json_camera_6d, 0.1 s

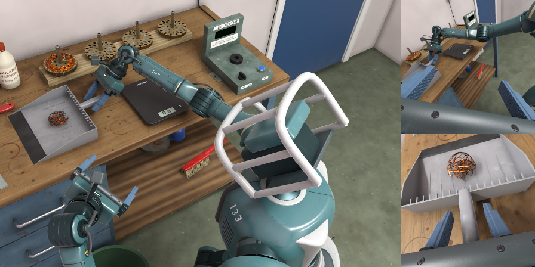R -369 -106 1516, -63 75 21, -56 -63 54, 52. L -205 99 1038, 23 -41 88, 78 62 8, 110. Camera 1923, 7 -68 -73
{"right": {"position": [-0.369, -0.106, 1.516], "rotation": [-0.534, -0.220, -0.816, -0.563, -0.628, 0.537], "gripper": 0.052}, "left": {"position": [-0.205, 0.099, 1.038], "rotation": [0.582, -0.669, -0.463, 0.780, 0.620, 0.085], "gripper": 0.110}}

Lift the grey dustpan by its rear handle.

{"right": {"position": [-0.374, -0.099, 1.518], "rotation": [-0.530, -0.215, -0.820, -0.563, -0.635, 0.530], "gripper": 0.012}, "left": {"position": [-0.205, 0.099, 1.038], "rotation": [0.582, -0.669, -0.463, 0.780, 0.620, 0.085], "gripper": 0.110}}
